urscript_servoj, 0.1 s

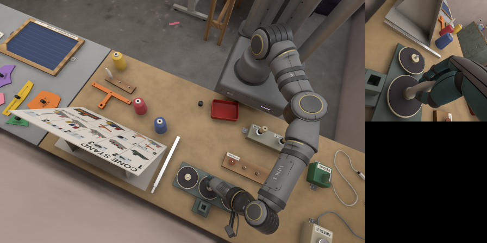R joints -41 86 -77 54 44 92 107, 554 23 80, 1 1 -100, -43 -90 -1, 11, tips 11 28 104, 18 52 105, 3 50 105. Torso joints 575. Base. Camera 620 -101 761, -35 -10 -93, -40 91 5
servoj([-0.7224, 1.5023, -1.3399, 0.9360, 0.7685, 1.5998, 1.8648])
rq_move(221)
set_thumb([0.011, 0.028, 0.104])
set_index([0.018, 0.052, 0.105])
set_middle([0.003, 0.050, 0.105])
set_torso([0.575])
set_base([0.000, 0.000, 0.0000])

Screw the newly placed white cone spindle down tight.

servoj([-0.5133, 1.5353, -1.3047, 0.6041, 0.8121, 1.8450, 2.1842])
rq_move(255)
set_thumb([0.016, 0.036, 0.102])
set_index([0.018, 0.045, 0.103])
set_middle([0.003, 0.046, 0.103])
set_base([0.000, 0.000, 0.0002])
